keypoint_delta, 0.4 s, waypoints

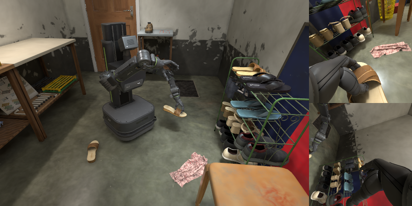R 98 367 905, 61 79 -7, 53 -34 78, 79, tips 13 -7 104, 18 85 106, 3 86 105, -11 86 102, -23 85 87. L 226 883 1269, -24 94 -24, -88 -10 46, 30, tips 14 -19 104, 17 -65 105, 3 -58 104, -10 -59 102, -23 -69 91. Base. Camera 1166, 0 53 85, 100 -1 0

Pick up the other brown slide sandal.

R501500500502500503497503496t500500500i500501500m500500500r500499500l500500500 L501500500511501493485498507t499493499i500505500m500500500r500502499l500502500 B423499427
